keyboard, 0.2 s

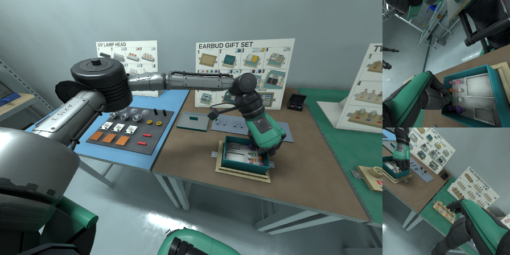R 471 190 -41, 0 100 0, 15 0 99, 96, tips 15 -12 123, 21 106 124, 4 106 125, -13 107 122, -28 104 102. L 198 367 231, 30 95 9, -31 1 95, 0, tips 11 -43 124, 18 -47 124, 7 -43 70, -10 -41 62, -22 -40 56. Base. Camera 425, -5 72 69, 100 7 0

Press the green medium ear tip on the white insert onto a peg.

L> middle 0 -1 -1 ring 0 0 -1
